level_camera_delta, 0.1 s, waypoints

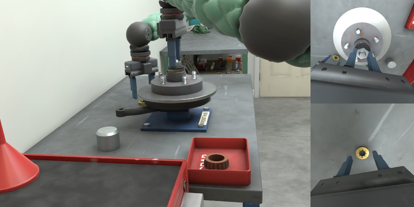R -64 332 1247, 0 100 0, 84 0 54, 61. L 45 187 1049, 0 100 0, -35 0 -94, 31. Camera 373, -2 29 96, 100 7 0

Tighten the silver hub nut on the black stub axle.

R500499499 L501500500500541500518
